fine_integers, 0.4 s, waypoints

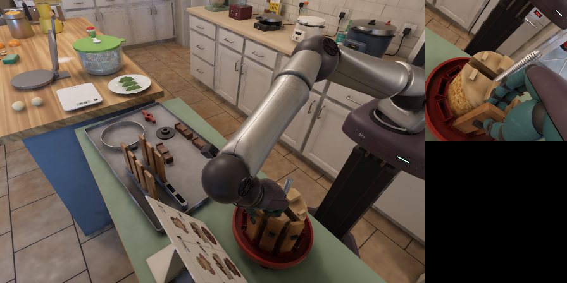R 570 -39 1049, -3 0 -100, -100 8 3, 14, tips 14 33 124, 23 62 125, 6 62 125, -10 43 56, -22 42 51. Base. Camera 852 142 1536, -45 -60 -66, -82 58 4
57014,-3877,104884,21142,-22928,-295,1409,1425,3274,12431,2320,6200,12515,607,6164,12536,-1023,4259,5555,-2183,4182,5059,0,0,0

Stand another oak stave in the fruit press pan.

56932,-3949,105708,21141,-22926,-294,1622,1434,3211,12432,2315,6258,12513,607,6231,12539,-1008,4054,6075,-2189,4053,5492,0,0,0
